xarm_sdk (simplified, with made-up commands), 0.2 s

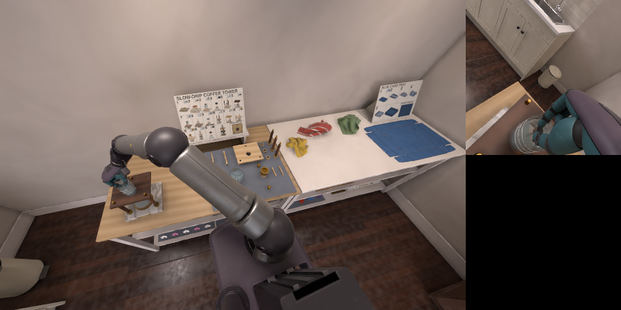R 489 518 252, 0 1 -100, -18 98 1, 1, tips 16 35 125, 16 59 126, 7 44 67, -10 41 59, -21 41 53. Base. Camera 13 133 919, 57 -19 -80, -32 -95 0
arm.set_servo_cartesian([488.7, 517.6, 252.4, 179.3, 0.4, -169.4])
arm.set_gripper_position(8)
arm.move_thumb(15.9, 35.5, 125.1)
arm.move_index(15.7, 59.0, 126.0)
arm.move_middle(6.5, 43.9, 66.7)
arm.move_ring(-9.8, 41.0, 59.3)
arm.move_little(-21.4, 40.7, 53.5)
base.move(0.0, 0.0, 0.0)

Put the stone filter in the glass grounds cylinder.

arm.set_servo_cartesian([489.6, 517.8, 249.3, 179.2, 0.5, -169.4])
arm.move_thumb(15.9, 34.5, 125.0)
arm.move_index(15.7, 60.0, 126.0)
arm.move_middle(6.4, 43.8, 66.5)
arm.move_ring(-9.9, 41.2, 59.1)
arm.move_little(-21.0, 40.7, 53.3)
base.move(-0.1, 0.2, 0.0)
